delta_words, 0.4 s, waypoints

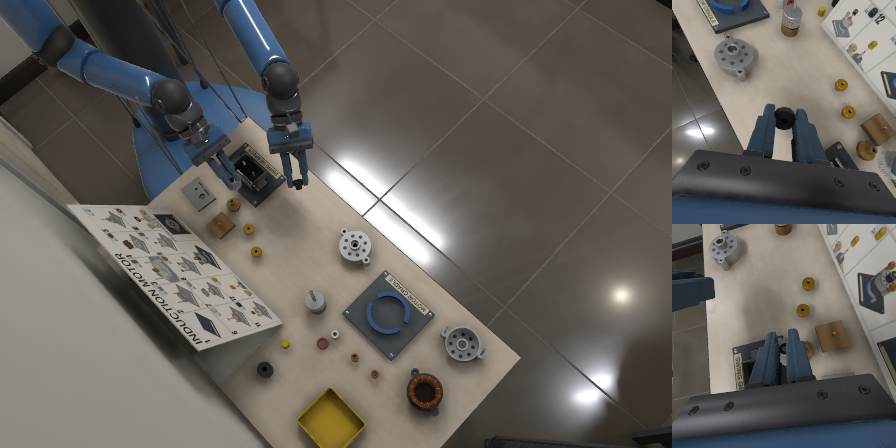R -347 1237 620, 45 71 -54, -77 0 -64, 13. L -194 1237 610, 8 69 -72, -99 1 -11, 23. Base. Camera 2146, -8 92 37, 100 9 0

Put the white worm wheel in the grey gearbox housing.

R right 31 down 23 away 51 ccw 5 close 13 L right 0 close 9 B500500500
